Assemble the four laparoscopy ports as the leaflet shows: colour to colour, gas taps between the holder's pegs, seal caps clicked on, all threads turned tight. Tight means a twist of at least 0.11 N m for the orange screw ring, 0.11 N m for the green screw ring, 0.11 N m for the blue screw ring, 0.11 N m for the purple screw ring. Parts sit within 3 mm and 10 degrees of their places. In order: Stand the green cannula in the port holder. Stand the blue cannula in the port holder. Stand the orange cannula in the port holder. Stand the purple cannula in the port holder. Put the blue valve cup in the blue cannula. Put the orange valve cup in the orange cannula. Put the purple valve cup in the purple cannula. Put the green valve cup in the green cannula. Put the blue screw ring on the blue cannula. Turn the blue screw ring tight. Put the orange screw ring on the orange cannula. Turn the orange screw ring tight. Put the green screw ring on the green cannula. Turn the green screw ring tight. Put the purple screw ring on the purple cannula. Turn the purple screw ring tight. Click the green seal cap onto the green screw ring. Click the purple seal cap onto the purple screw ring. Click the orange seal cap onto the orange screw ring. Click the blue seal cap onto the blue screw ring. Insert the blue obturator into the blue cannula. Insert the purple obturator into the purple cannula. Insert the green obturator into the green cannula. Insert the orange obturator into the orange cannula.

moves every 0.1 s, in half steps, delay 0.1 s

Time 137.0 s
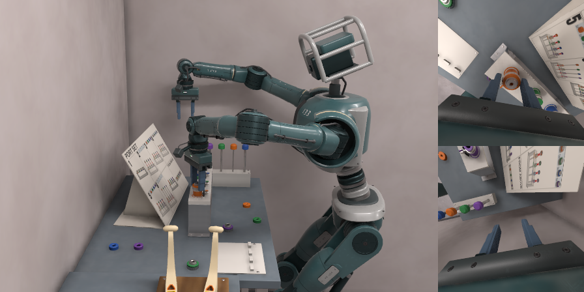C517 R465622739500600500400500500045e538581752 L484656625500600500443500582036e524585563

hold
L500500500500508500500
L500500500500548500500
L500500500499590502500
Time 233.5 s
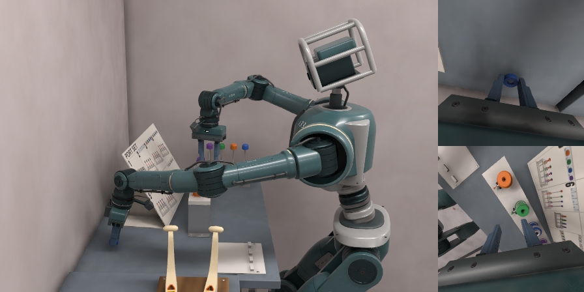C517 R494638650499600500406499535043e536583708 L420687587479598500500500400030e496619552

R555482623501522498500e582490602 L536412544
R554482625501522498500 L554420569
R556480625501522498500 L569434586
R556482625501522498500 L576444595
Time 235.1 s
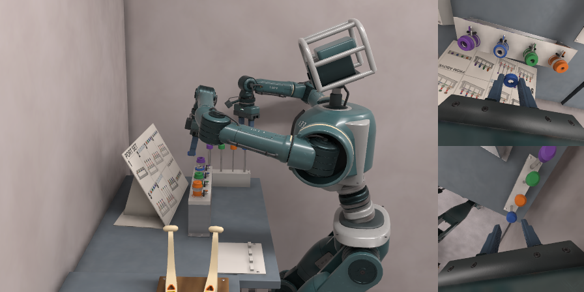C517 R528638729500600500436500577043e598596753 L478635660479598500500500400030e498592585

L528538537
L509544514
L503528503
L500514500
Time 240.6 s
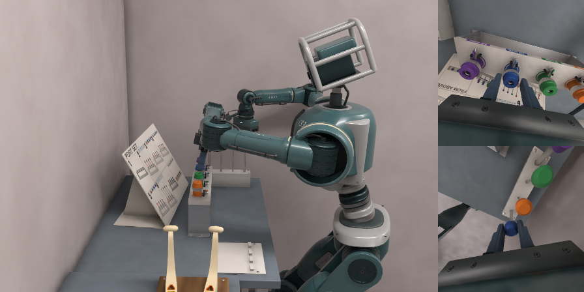C517 R528651729500600500436500577026e599599753 L483652668479598500500500400040e499599593

L516444476500502496500
R500494500 L530442447500500494500
R500484500 L549456414499500491500
R500464500 L562472391498500488500
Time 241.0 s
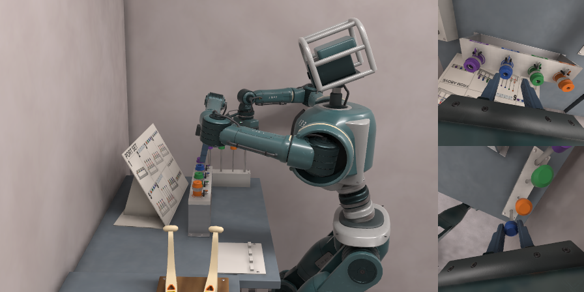C517 R528651729500600500436500577026e599599753 L487642662482598500500500400045e498594587

R498442499 L566478382498500488500
R495416496 L569480381500498489500
R491394490e477464493 L569480381498498488500
R475394466e456450487 L569478381498500488500
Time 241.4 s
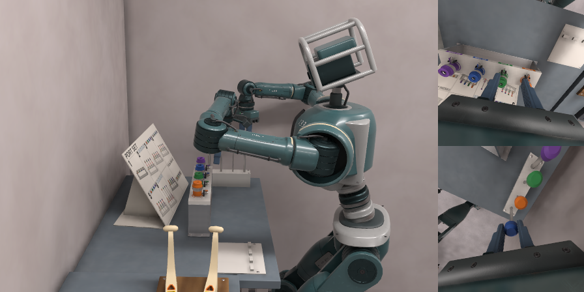C517 R527639728500600500436500577027e598596753 L500636639488599501500501400045e495593565

R452412436e427444478 L569478381498500488500
R434430411e406442467 L563486390498500488500
R427442402e401444456 L554502403498500488500
R425444401e403446446 L541518428
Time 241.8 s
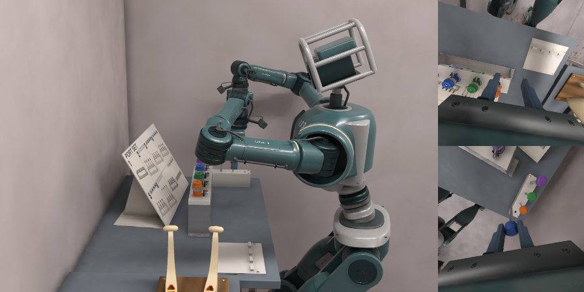C517 R519620716500600500436500577027e584585748 L514632614495600501500501400045e498593544

R427446402e408450438 L524528462498500493500
R425444401e411452426 L509526488
R425444401 L501516498
R428444400e424456405
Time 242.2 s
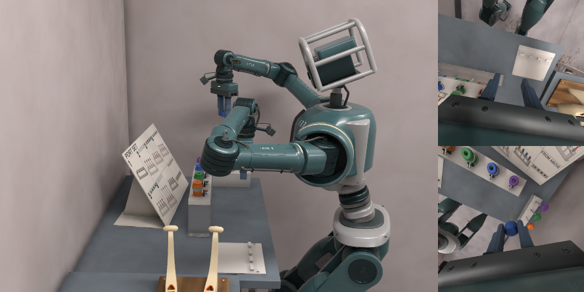C517 R503608695500600500436500577027e563573735 L520636605500600500500500400045e502596534

R428444400e434450394 L500502500
R435464410e444464398
R445498427e454490421
R463526453e468508457
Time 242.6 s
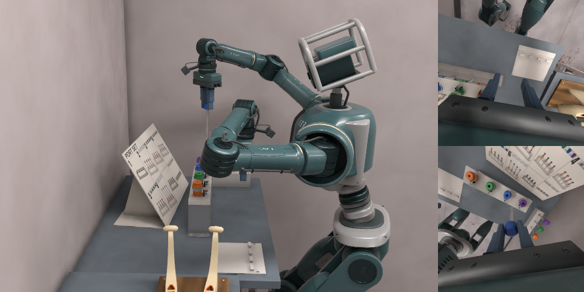C517 R488597674500600500436500577027e548564713 L520637605500600500500500400045e501597534

R482536480e486514492
R495530496e495510507 L502500501
R502516501
hold
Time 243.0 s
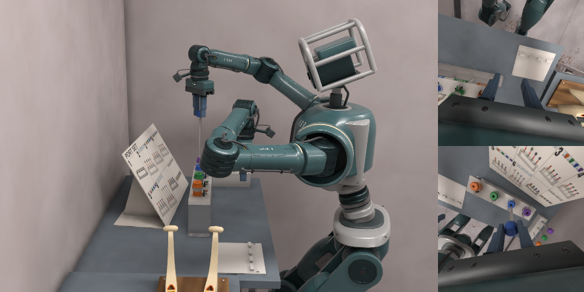C517 R483603668500600500436500577027e544566708 L520637605500600500500500400045e501597534

hold
R499500502
hold
hold
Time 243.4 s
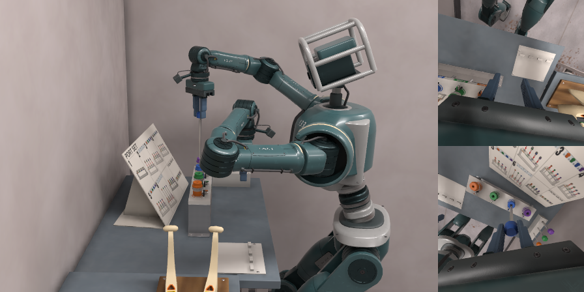C517 R483603668500600500436500577027e544566708 L520637605500600500500500400045e501596534

hold
R497514501
R497530501
R497538501
R499538502
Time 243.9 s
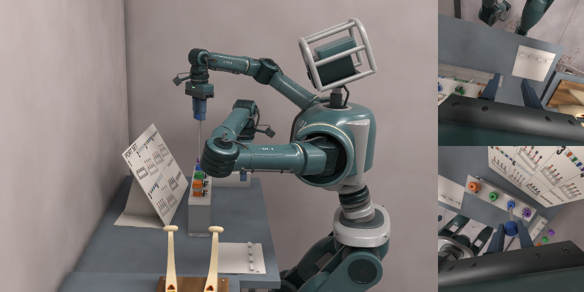C517 R483606668500600500436500577027e544568709 L520637605500600500500500400045e501596534

R500528500
R501518498
hold
hold
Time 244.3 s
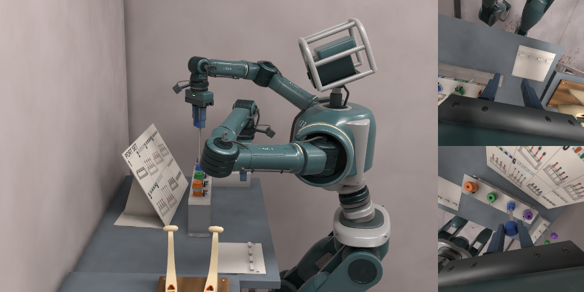C517 R483612668500600500436500577027e543570711 L520637605500600500500500400045e501596534

hold
hold
R499516502
R500536500
R500564500
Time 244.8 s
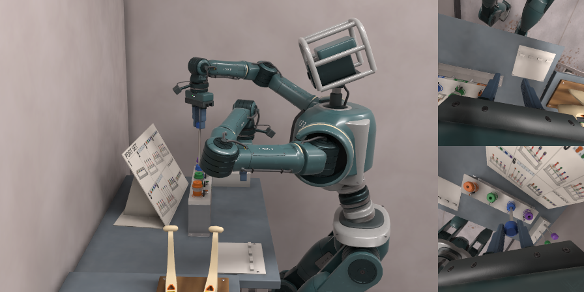C517 R483614668500600500436500577027e543571711 L520637605500600500500500400045e501596534

R500584500
R502598501
R502598501
R500586500e493532508
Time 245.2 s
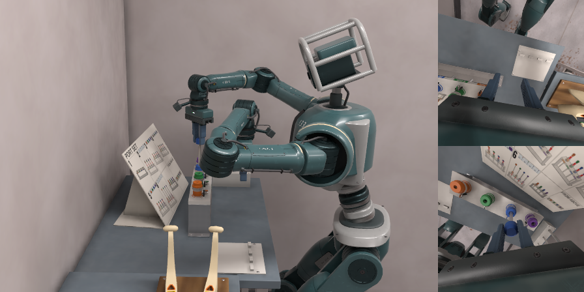C517 R483631668500600500436500577027e542578715 L520637605500600500500500400045e501596534

R500570500e494524504
R501550498
R500532500
R500518500
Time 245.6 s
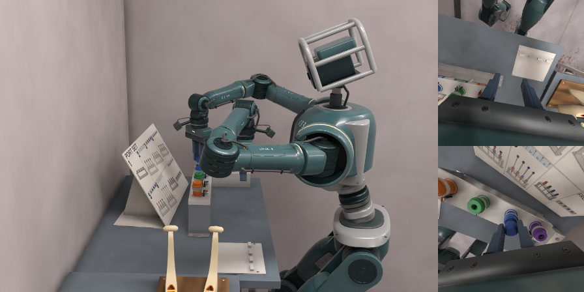C517 R483646668500600500436500577027e540584716 L520637605500600500500500400045e501597534

R500508500500500500515
hold
hold
hold
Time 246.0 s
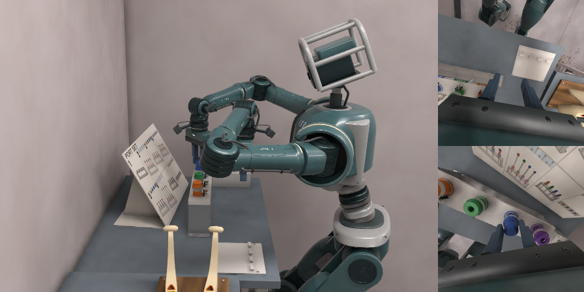C517 R483649668500600500436500577037e540585716 L520637605500600500500500400045e501597534

R500498500
R500488500
R500474500
R502450507
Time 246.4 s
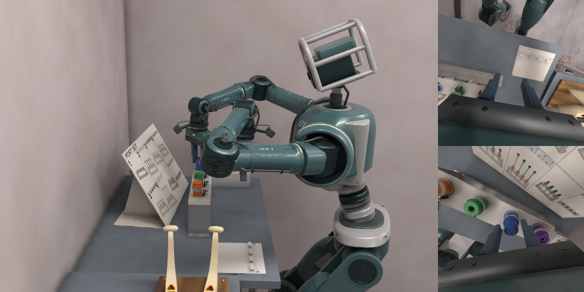C517 R483648668500600500436500577042e540585716 L520637605500600500500500400045e501597534

R503432520
R507436559
R512454600
R515470624
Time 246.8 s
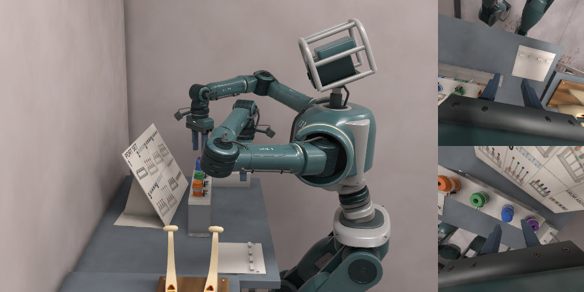C517 R483636674500600500436499577042e544580719 L520637604500600500500500400045e501597534

R517478631e558500560
R517480631e557500553
R518480634e551504546
R518482634e547510540
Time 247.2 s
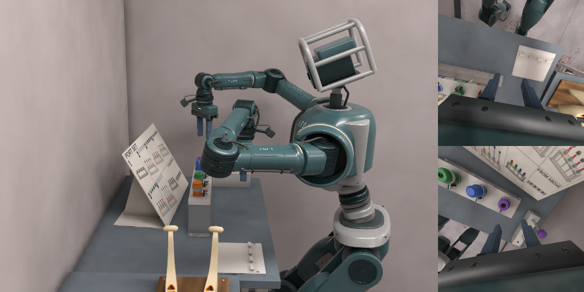C517 R487630701500600500436500577042e555580732 L520637605500600500500500400045e501597534

R516492623e538510530
R510522588500500500500
R506552550
R503554520
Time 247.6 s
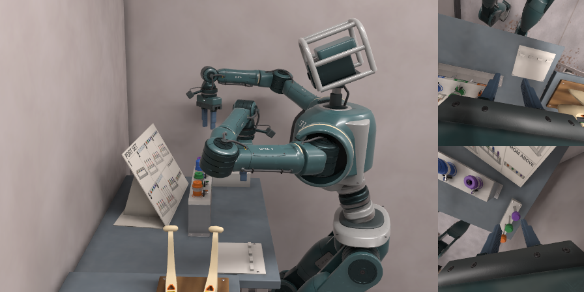C517 R490629726500600500436500577042e564583739 L520637605500600500500500400045e501597534

R502534507
R500516500
hold
hold
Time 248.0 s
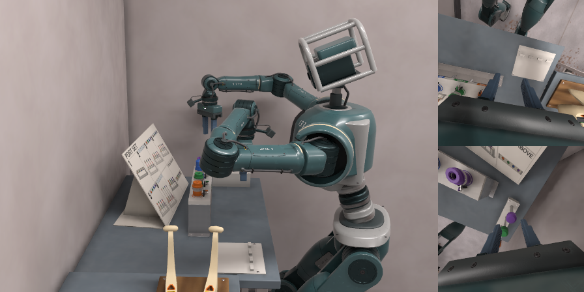C517 R490637729500600500436500577042e565586741 L520637605500600500500500400045e501597534

hold
hold
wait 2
R500520500
R500542500
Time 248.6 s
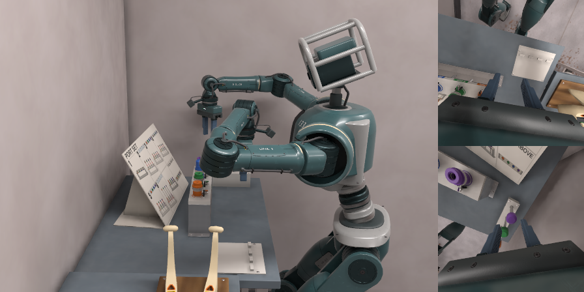C517 R490638729500600500436500577042e565586741 L520637605500600500500500400045e501597534

R502556501
R500554500
R500540500
R500524500
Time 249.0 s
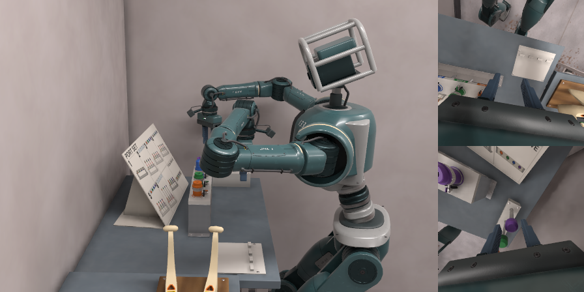C517 R490649729500600500436500577042e564590742 L520637605500600500500500400045e501597534

R500510500
hold
hold
R501500498500500500475
hold
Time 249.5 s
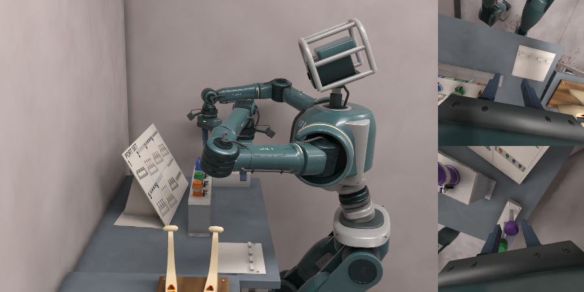C517 R490651729500600500436500577042e564592742 L520637605500600500500500400045e501597534

R500500500
hold
R500498500
R500490500
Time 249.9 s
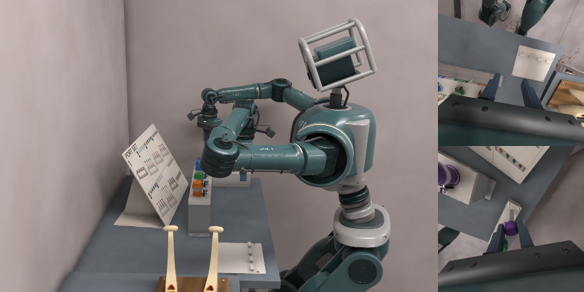C517 R490651728500600500436500577027e564592742 L520637605500600500500500400045e501597534

R500476500
R500454500
R498430499e499468491
R498402495e495456485
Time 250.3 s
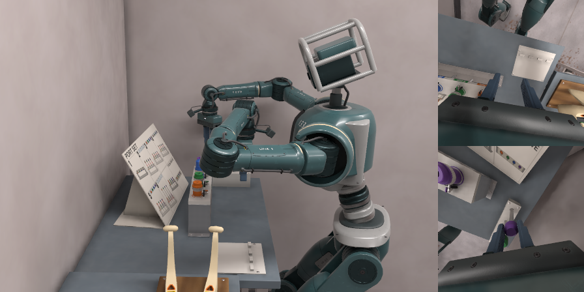C517 R490646729500600500436500577027e565590742 L520637605500600500500500400045e501597534

R496388483e491452479
R491388453
R485398425
R482406405
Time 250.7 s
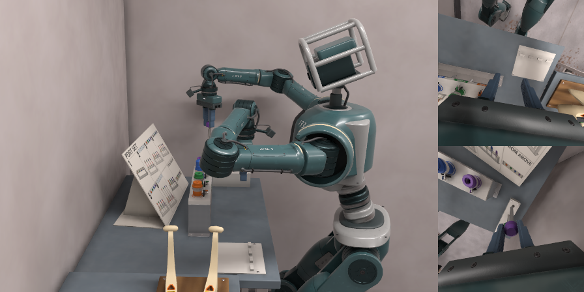C517 R489624724500600500436500577027e563580737 L520637605500600500500500400045e501597534

R482410400
R482414400
R481420402
R484454416
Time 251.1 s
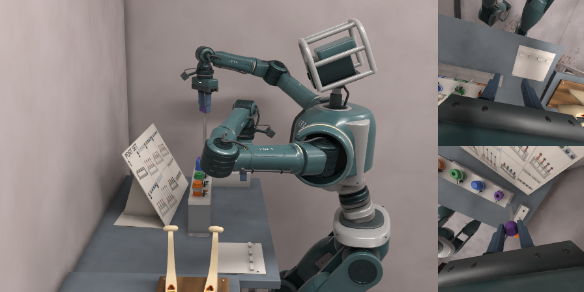C517 R486604703500600500436500577027e554571726 L520637605500600500500500400045e501597534

R487494435
R492522465
R496528488e499504502
R500520500
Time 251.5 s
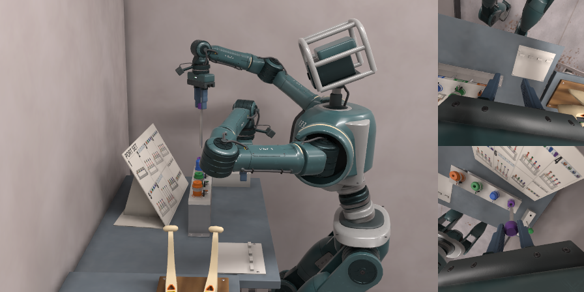C517 R483600689500600500436500577027e549568717 L520637605500600500500500400045e501597534

hold
R500502500
hold
hold
hold
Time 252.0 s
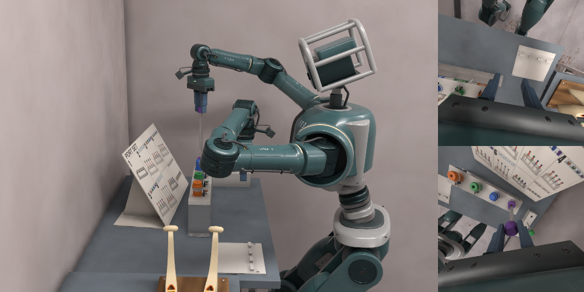C517 R483603689500600500436500577027e550568718 L520637605500600500500500400045e501597534

hold
R500514500
R498530499
R500538500
R500536500
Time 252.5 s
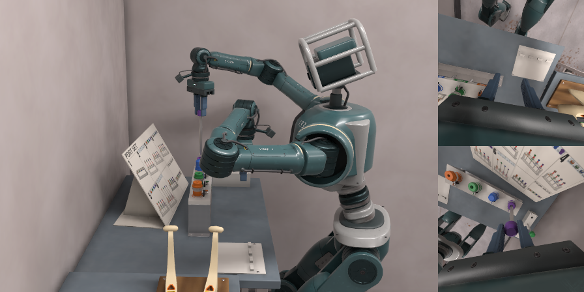C517 R483607689500600500436500577027e549569719 L520637605500600500500500400045e501597534

R500528500
R500516500
R500508500
hold
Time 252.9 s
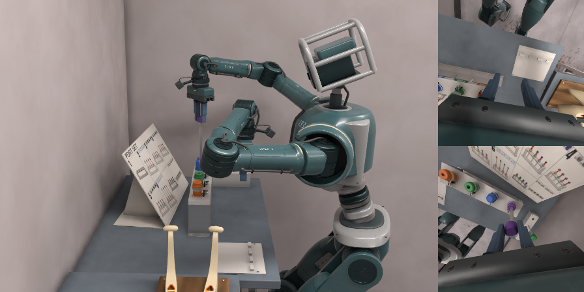C517 R483612689500600500436500577027e549572721 L520637605500600500500500400045e501597534

R500500500
hold
R500502500
R500514500
R500534500
R500562500
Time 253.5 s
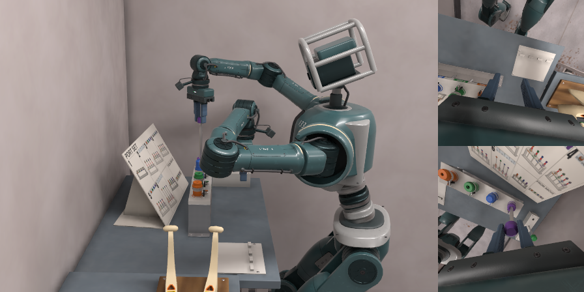C517 R483614689500600500436500577027e549573721 L520637605500600500500500400045e501597534

R500584500
R502598501
R502598501e496534516
R501586498
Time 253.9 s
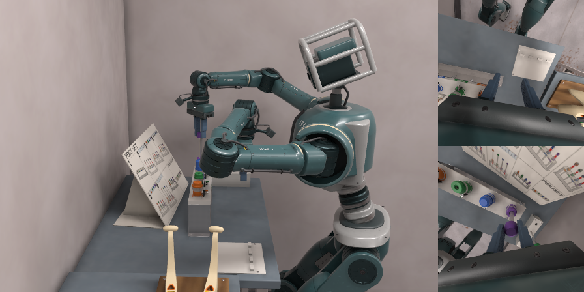C517 R483630689500600500436500577027e549580725 L520637605500600500500500400045e501597534

R501570498
R500550500
R500532500
R500516500
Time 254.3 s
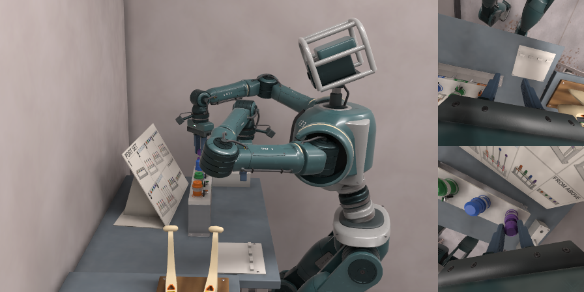C517 R483646689500600500436500577027e548585727 L520637605500600500500500400045e501596534

R500508500500500500515
hold
hold
hold
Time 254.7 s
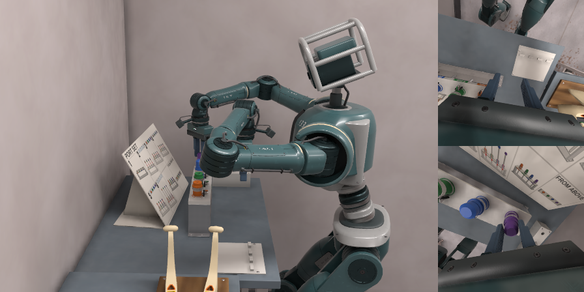C517 R483648689500600500436500577035e547586727 L520637605500600500500500400045e501596534

R500498500
R500490500
R500476500
R502450505
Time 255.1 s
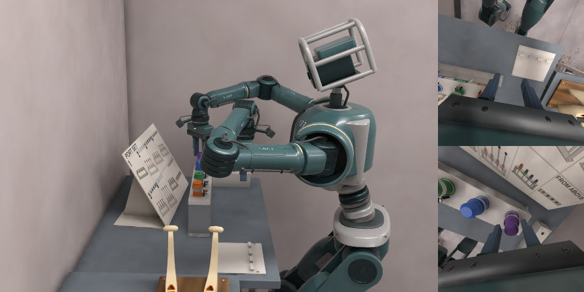C517 R483648689500600500436500577042e547586727 L520637605500600500500500400045e501596534

R509430516
R526434549
R541448585
R554462608e575490556
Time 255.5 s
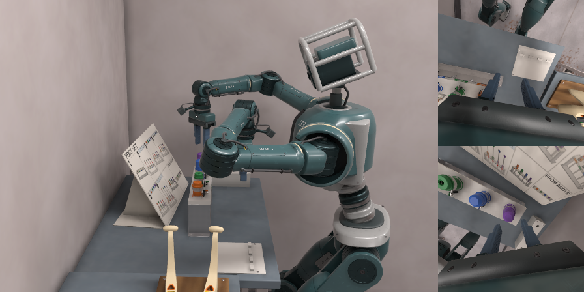C517 R485635694500600500436500577042e552582729 L520637604500600500500500400045e501596534

R558468615
R559476616
R554488608
R539520576
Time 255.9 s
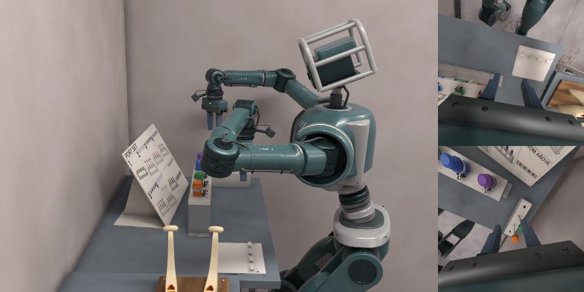C517 R497628718499600500436500577042e568581741 L520637605500600500500500400045e501597534

R521550539
R507552514
R502532505
R500514500
